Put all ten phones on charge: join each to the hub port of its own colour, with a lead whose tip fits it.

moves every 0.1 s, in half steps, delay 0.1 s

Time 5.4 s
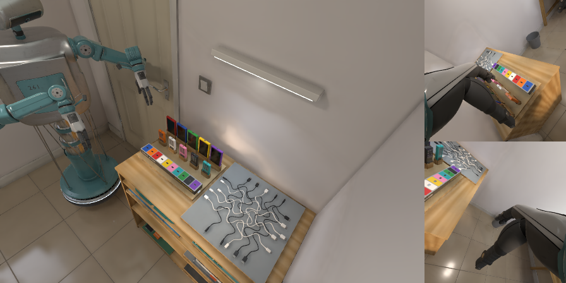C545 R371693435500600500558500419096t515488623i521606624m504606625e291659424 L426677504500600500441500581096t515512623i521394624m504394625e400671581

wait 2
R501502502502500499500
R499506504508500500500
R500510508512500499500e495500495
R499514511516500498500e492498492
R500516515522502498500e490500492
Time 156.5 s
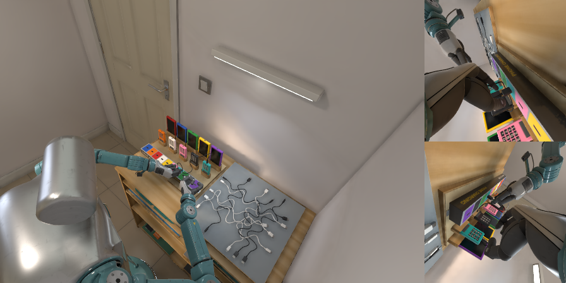C545 R505725409561523576422501563015t517526607i517568608m507543574e516711289 L477737433556547569422500563015t515474625i515432625m506457574e362717431

L485468483
L485452479497500501500
L489436478497500503500
L497422475493500506500
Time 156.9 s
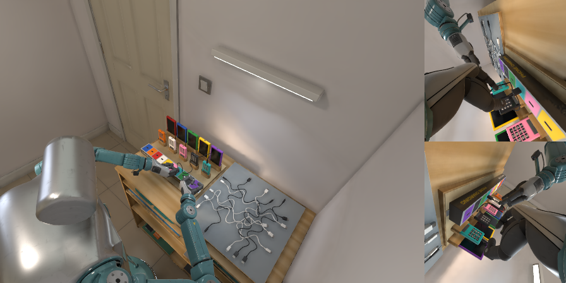C545 R505725409561522576422501563016t517525607i517569608m507543574e516711289 L474728429556548568422500563016t515475625i515432625m506456574e361715432

L502416473487498510500
L506422474485498511500
L508436475487500512500
L508454481490500509500
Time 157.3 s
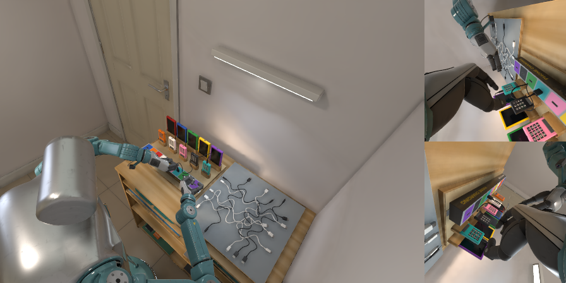C545 R505725409561523576422501563016t517525607i517569608m507543574e516711289 L474712424551557564422500562016t515475625i515432625m506456574e370709438

L507472488491500505500
L504488495
L501496498
hold
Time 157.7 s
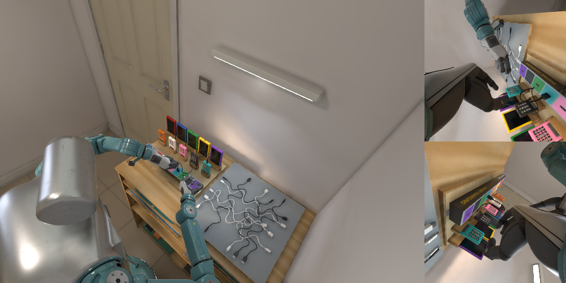C545 R505725409561523576422501563016t517525607i517569608m507543574e516711289 L475707421549562561422500563016t515475625i515432625m506456574e378707440

L500500500
hold
R503500497 B500502500
R509500493 B499505501
R513500488 B499508501
R515500485 B499511501
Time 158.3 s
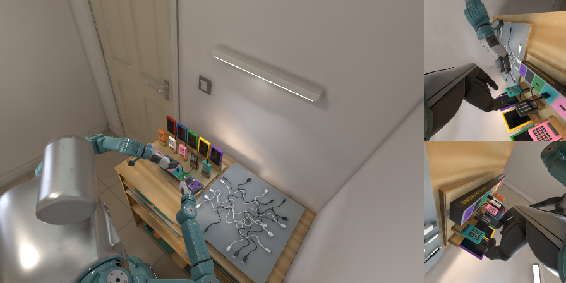C545 R505725409561523576422501563016t517525607i517569608m507543574e516710289 L475707422549562561422500563016t515475625i515432625m506456574e377707440

R518500482 B499512500
R518500482 B498513500
R518500482 B498513501
R518500483 B498512501
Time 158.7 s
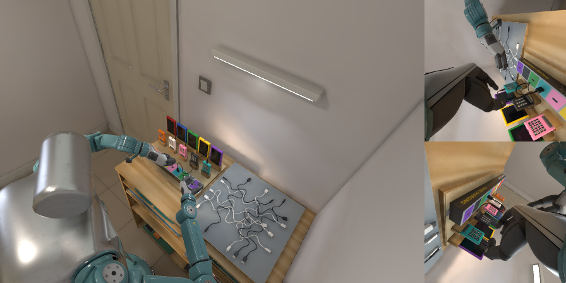C545 R505725409561523576422501563016t517525607i517569608m507543574e513709289 L471707426549562561422500562016t515475625i515432625m506456574e373707444

R516500487 B499509501
R510500491 B500506501
R506500496
hold
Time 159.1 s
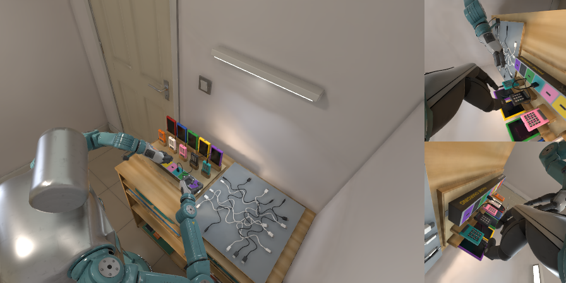C545 R504725410561523576422501562016t517525607i517569608m507543574e511707289 L467707429549562562422500562016t515475625i515432625m506456574e370707447

R501500498
hold
hold
R503496493497500501500 L504500495497500501500
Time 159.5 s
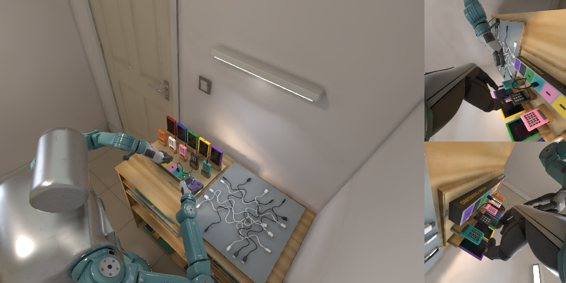C545 R505725409561523576422501562016t517525607i517569608m507543574e511707288 L467707429549562562422500562016t515475625i515432625m506456574e370707447

R508490480497500503500 L509498489496500505500
R515480463493500506500 L516498478492500508500
R522472448489500511500 L522498468487500510500
R530462432484500513500 L530498458481500514500
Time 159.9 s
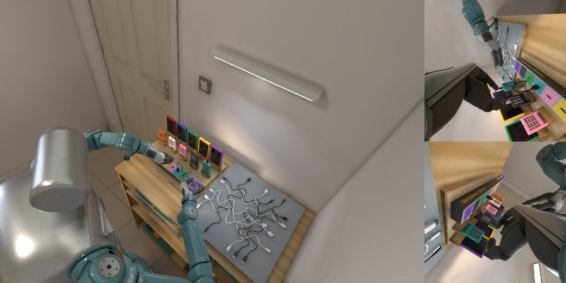C545 R506723405560526575422501562016t517525607i517569608m507543574e514703285 L469707427547565560422500562016t515475625i515432625m506456574e374707446

R535456421481500514500 L535496452480500518500
R537452416481500514500 L539496449480502518500
R537454416480500516500 L539496449478502517500
R532460429483500515500 L531498457481500514500
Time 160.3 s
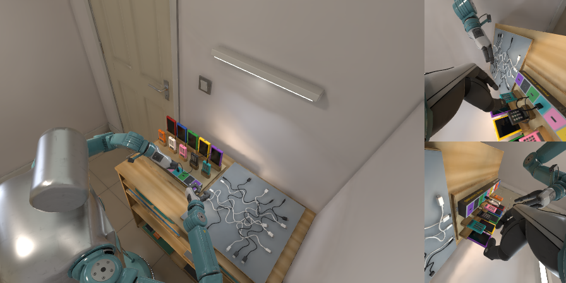C545 R514713387557543571422501562016t517525607i517569608m507543574e519676267 L477707415538579548422500563016t515475625i515432625m506456574e394706443

R526468444486500512500 L525498465485500511500
R523472451487500510500 L523498471487500510500
R525472450488502508500e480454459 L523498471486500512500
R528468444487502510500e477486451 L525498467486500512500
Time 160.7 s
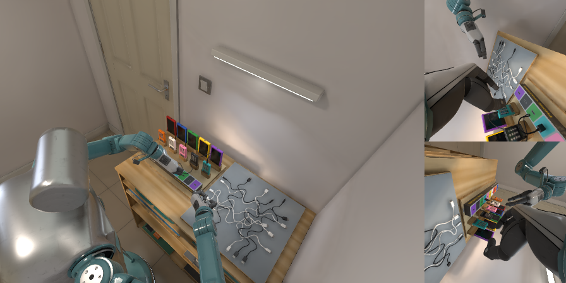C545 R519708375553553566422501562016t517525607i517569608m507543574e516663260 L481707408531586539422500563016t515475625i515432625m506456574e401705440

R525468439486500512500 L528498464485500511500
R525466441488500512500 L528498464485500511500
R523468445486500512500 L525498465485502511500
R521472455490500509500 L520498472487502510500
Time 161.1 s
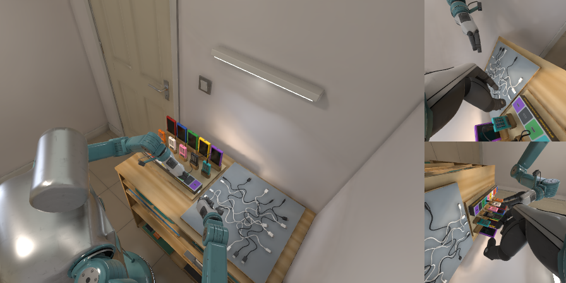C545 R524701363549562561422500563016t517525607i517569608m507543574e511662250 L487707400524593529422500563016t515475625i515432625m506456574e410703435

R516480468493500506500 L515500480491500507500e518488492
R508490482494500504500 L508500490e509488499
R503498493 L503500497
L500500500500500500500
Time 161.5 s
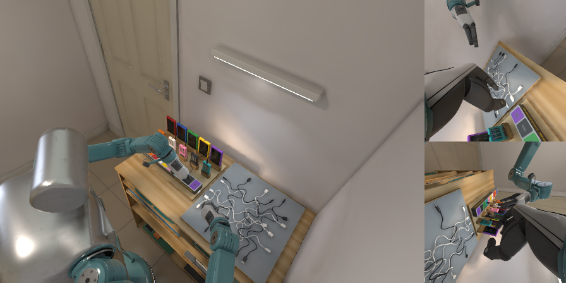C545 R527697355546568557422500563016t517525607i517569608m507543574e508663246 L490707395518596523422500563016t515475625i515432625m506456574e415701433

R500500500 L500500500
hold
Lt500501500i500498501
Lt500509501i499489502
Lt500522501i499476501
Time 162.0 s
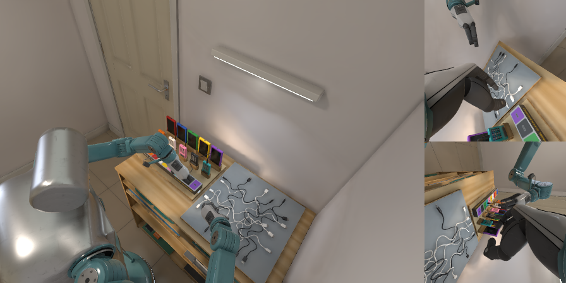C545 R527697355546569557422500563016t517525607i517569608m507543574e508663246 L490707395518596523422500563020t515477625i515428627m506456574e415700433

Lt500531499i500470498
Lt500528497i501475496
hold
hold
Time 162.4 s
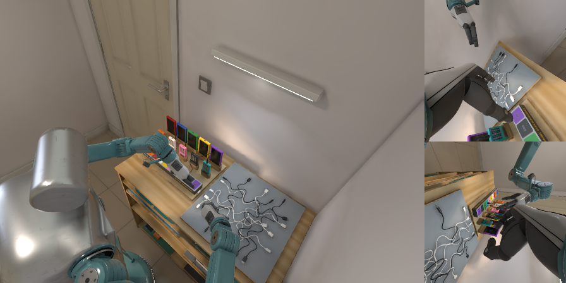C545 R527697355546569557422500563016t517525607i517569608m507543574e508663246 L490707395518596523422500563065t515507624i515398624m506456574e415700433

hold
Li500499500
hold
B506501499
B517503498
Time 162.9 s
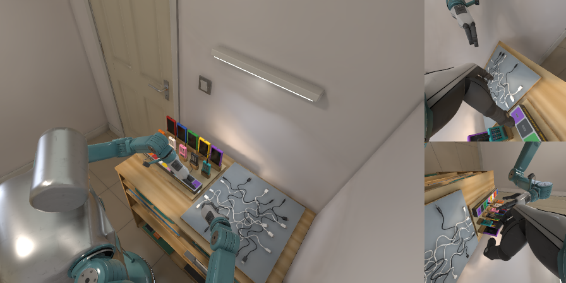C545 R527697355546569557422500563016t517525607i517569608m507543574e508663246 L490707395518596523422500563071t515512623i515394623m506456574e415700433

B524504498
R504504506500500500500 B519504498
R500500500
hold
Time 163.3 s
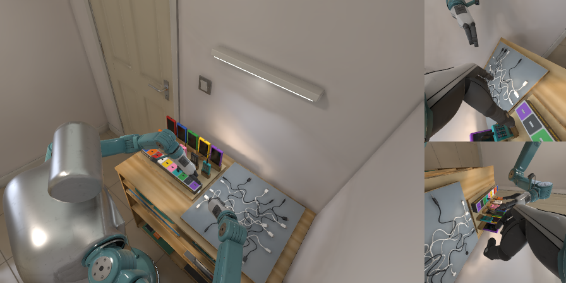C545 R534698361546569556423500563016t517525607i517569608m507543574e513663251 L497707402518596522423500563071t515512623i515394624m506456574e421701439

hold
hold
hold
hold
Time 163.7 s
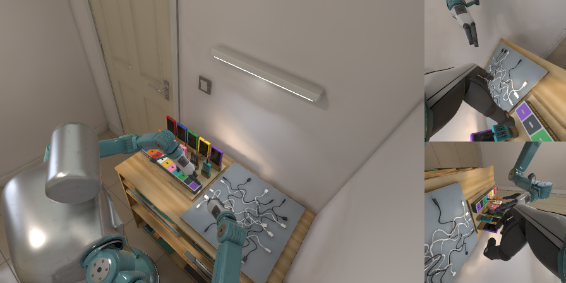C545 R533697360546568556423500563016t517525607i517569608m507543574e513663251 L496707401519596523423500563071t515512623i515394624m506456574e421700439

hold
hold
hold
hold
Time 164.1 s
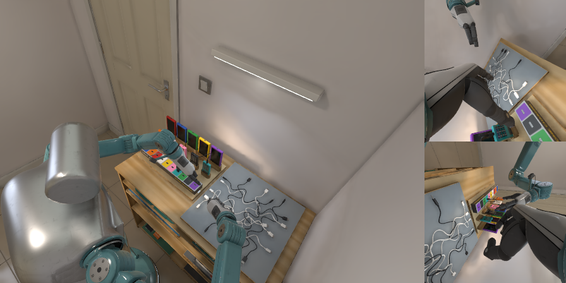C545 R533697360546568556423500563016t517525607i517569608m507543574e513663251 L496707401519596523423500563071t515512623i515394624m506456574e421700439

L503506497497500501500t501489502i500511502
L509514495496502505500t501485501i500517500e500494504
L516528492492504510500t500484497i500516496e502490505
L523538490487506512500t500488491i500512489e507498494
L530550484481508516500t500488484i501511484
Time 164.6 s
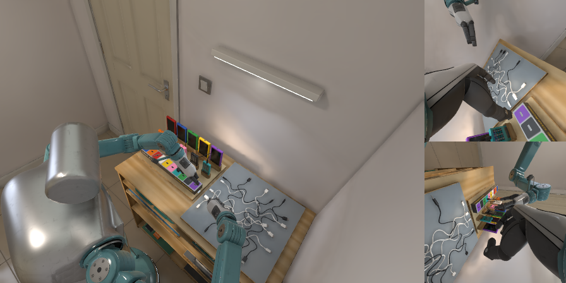C545 R533697360546568556423500563016t517525607i517569608m507543574e513663251 L497710400515597519424499564049t516497624i515411624m506456574e421699439

L536562480479508520500t501491486i501510488
L539570479478508521500t501489491i501510494
L541572480476510521500t501490497
L538574485480508518500t500495498i501504498m500500499
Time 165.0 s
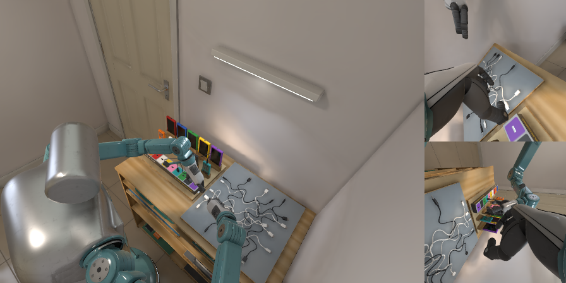C545 R533697360546568556423500563016t517525607i517569608m507543574e513663251 L504723396502600504428499569028t516483608i516425608m506456574e426702433

L533574492484506513500t500500499i501502499m500500501
L529574499490504509500t500499500i500503500m500500501
L523572503493502506500m500500501e519492480
L517564507t500497500e512488492
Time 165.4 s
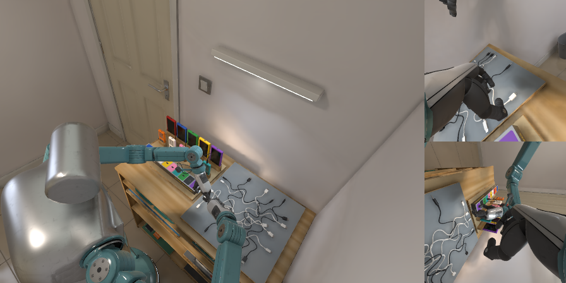C545 R533697360546568556423500563016t517525607i517569608m507543574e513663251 L511738393491599492431500573020t517478606i517430607m506456575e432703424

L513550512500500500500t500495498i501505498m500500498e509490495
L510534508t501488496i502511495m500500497e506494496
L506520507t500499500i500501500m500500499e505496498
L503510503i499495502m500500501
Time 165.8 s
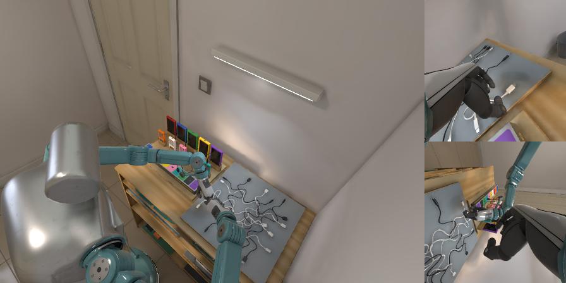C545 R533697360546568556423500563016t517525607i517569608m507543574e513663251 L514750394489599490432500573011t517472605i518436605m506457573e434701422

hold
hold
hold
hold
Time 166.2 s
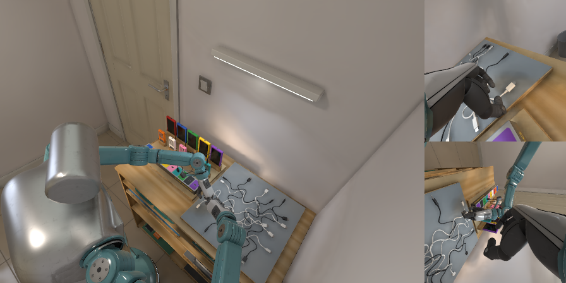C545 R533697360546568557423500563016t517525607i517569608m507543574e513663251 L514751395490599491432500573015t517474606i517431607m506457574e434701422

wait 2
L495502496500494500500t500499500i500501500
L489506489500486500500t501494498i501506498m500500498
L482510482500478500500t500498500i500502500m500500501
L475514477500474500500t501493498i501506498m500500498
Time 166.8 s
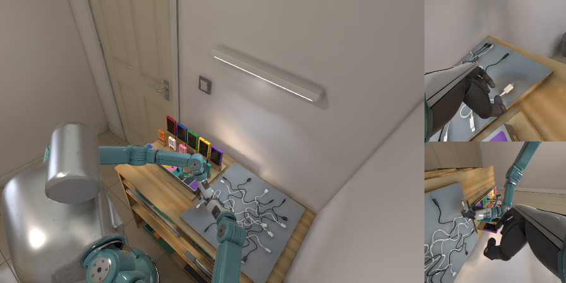C545 R533697360546568557422500563016t517525607i517569608m507543574e513663251 L512752393491599490425500567010t517471605i518435606m506457573e430704425

L478518480500480500500t500502501i500499501m500500501
L486518486498490499500
L494516493
L499514497500498500500
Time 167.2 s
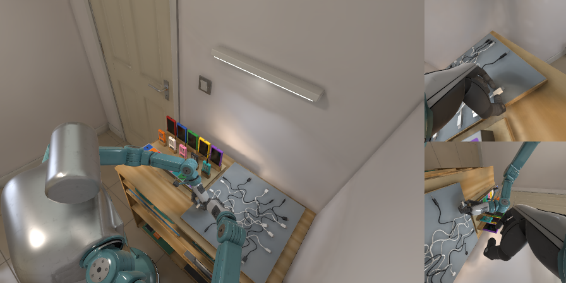C545 R533697360546568557423500563016t517525607i517569608m507543574e513663251 L509755390492599489419500559011t517472606i518434607m506457574e426709427

hold
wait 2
Lt500496501i500504501
hold
Li500505500
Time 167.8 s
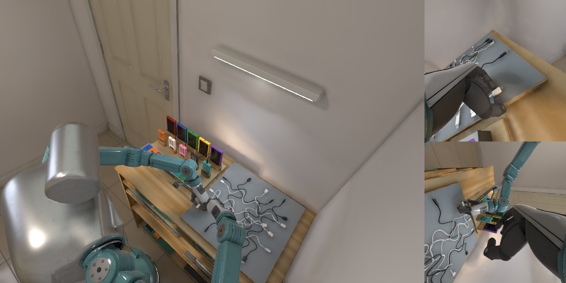C545 R533697360546568557423500563016t517525607i517569608m507543574e513663251 L509756389492599489419500558011t517472606i518435608m506457574e425709427

L498506499t501496500i501505500
Li501505500
Lt500497500i500505500
Lt500497500i500505500
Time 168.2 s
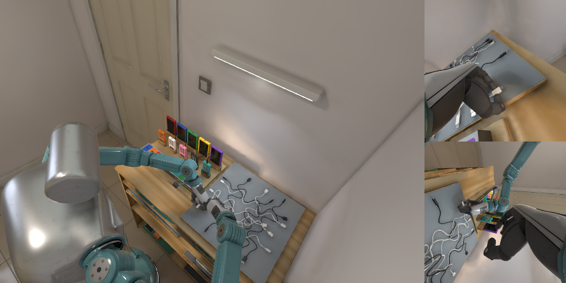C545 R533697360546568556423500563016t517525607i517569608m507543574e513663251 L509756390492599489419500558005t518469606i519441608m506457574e425709427

Lt500497500i501505500
Lt501498498i501503498
Lt501490495i502510494m500500498
Lt502483490i503516489m500500497
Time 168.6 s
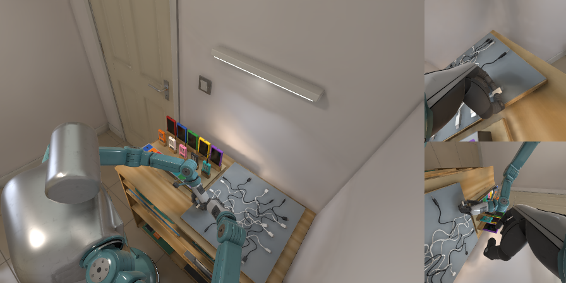C545 R533697360546568556423500563016t517525607i517569608m507543574e513663251 L509756389492599489419500558002t518467606i519444608m506457574e425709427

Lt502481489i503517488m500500497
L498500499t503481489i504518488m500500497
L500494500m500500497
L498484499t502483491i503517490m500500497
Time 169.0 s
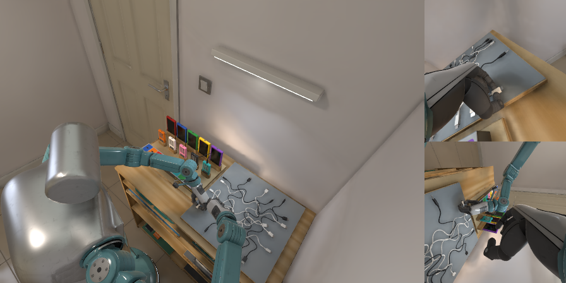C545 R533697360546568556423500563016t517525607i517569608m507543574e513663251 L509756389492599489419500558000t518465605i519445607m506457570e425710427

L498470495t502487493i503514492m500500497
L494464493t501491496i502510495m500500497
L493460491t501492496i502509495m500500497
L494468493m500500497
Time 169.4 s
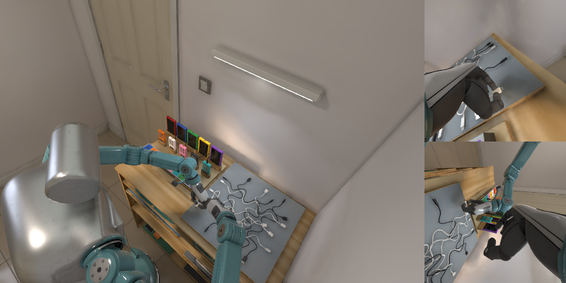C545 R533697360546568557423500563016t517525607i517569608m507543574e513663251 L508750388492599489419500558000t518465606i519444608m506456566e425708428

L497484497
hold
L500500500m500499499
hold
Rt500499501i500502502
Rt500494508i498509510
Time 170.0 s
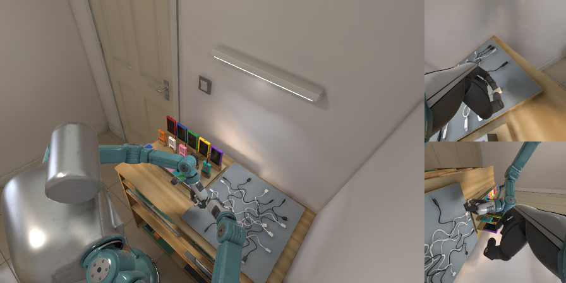C545 R533697360546568556423500563016t517525607i517569608m507543574e513663251 L507746387492599489419500558000t517465606i520444608m506456563e425707429

Rt500481516i497522516
Rt500471515i499529513
Rt501472508i501522506
Rt499481501i501512500
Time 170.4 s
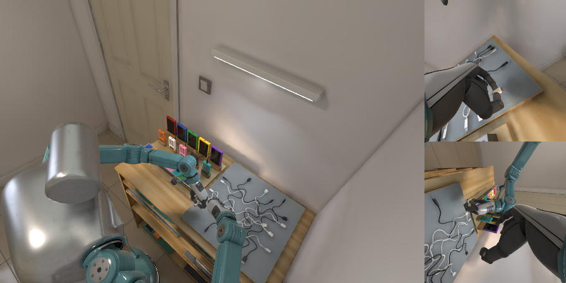C545 R533697360546568557423500563054t517501624i515597625m507543574e513663251 L507746387492599489419500559000t517465606i520444608m506455563e425707429

Rt498492499i501505499
Rt498497499i500503499
hold
hold
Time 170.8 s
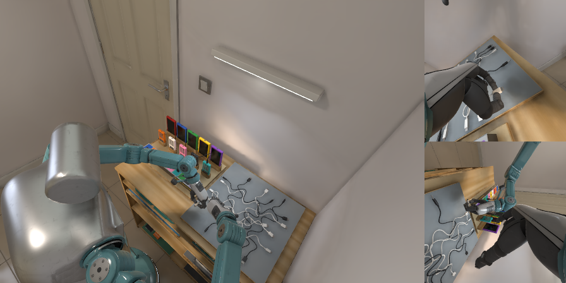C545 R533697360546568557423500563070t516489623i516605624m507543574e513663251 L507746387492599489419500559000t517465606i520444608m506455563e425707429

Rt499508501i499497501 L500490500497498503500
Rt499510501i499496501 L502480501494496504500
Ri500495501 L502462501489494506500t502492496e507480509
Rt500506501i500495501 L501448503485492509500
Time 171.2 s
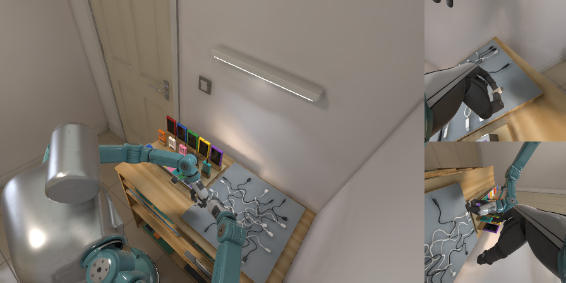C545 R533697360546568557423500563061t515496624i515602625m507543574e513663251 L507744387490598485418500557000t517465606i520444608m506455563e426706429

Rt500506500i500493500 L502432505480490511500
Rt500506500i500494500 L503422503477488514500
Ri500495500 L503426503479488513500
Rt500505500i500495500 L501438503483490510500
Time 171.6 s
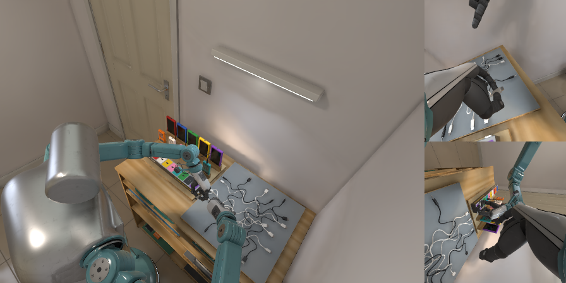C545 R533697360546568557423500563050t515503624i515594625m507543574e513663251 L508728387484594470413501550000t518465606i520444608m506455563e428701431

Rt500505500i500494500 L501458503486492507500
Rt500505500i500495500 L501472503491494505500
Rt500505500i500495500
Rt500504500i500495500 L500496500
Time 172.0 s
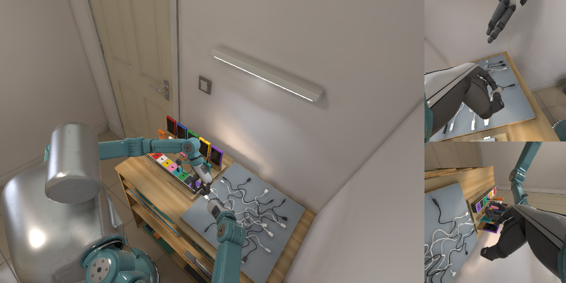C545 R533697360546568557423500563042t515509624i515588625m507543574e513663251 L508720388481590461411500545000t518465606i520444608m506455563e429697432

Rt500504500i500495500
Rt500504500i500495500
Ri500495500
Rt500503500i500495500
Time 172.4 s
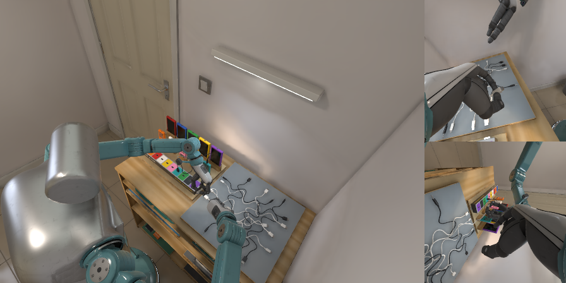C545 R533697360546568556423500563034t515513624i515581625m507543574e513663251 L508720388481590461411500545000t518465606i520444608m506455563e429697432

Rt500503500i500495500 L503500503 B498499500
Rt500504500i500495500 L507500509 B495499500
Rt500504500i500495500 L511500511 B492498500
Rt500504500i500495500 L511500515 B490497501
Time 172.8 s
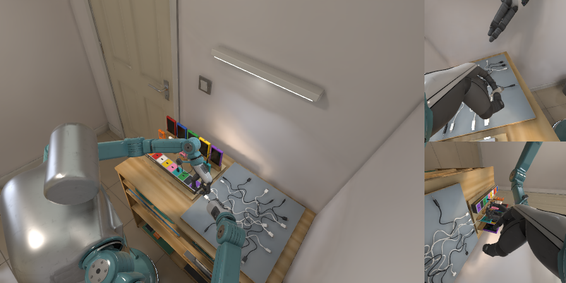C545 R532697359546568556423500563027t515517624i515575625m507543574e512663250 L508720388481590461411500545000t518465606i520444608m506455563e429697431

Rt500504500i500495500 L514500519 B488497501
Rt500504500i500495500 L518500520 B487497501
Rt500504500i500495500 L517498522 B487496501
Rt500504500i500495500 L517500522 B486496501
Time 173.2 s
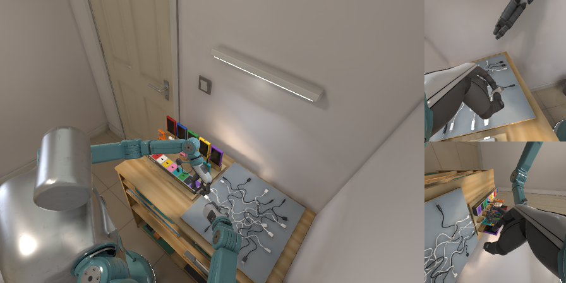C545 R529697355546568557422500563019t515522624i515569625m507543574e509663246 L508720388481590461411500545000t518465606i520444608m506455563e428695426

Rt500504500i500495500 L519500521t503492497i501510494 B486496500
Rt500504500i500495500 L515500521 B487497500
Rt500504500i500495500 L514500519 B488497501
Rt500505500i501495500 L515500517500502500500 B490497501
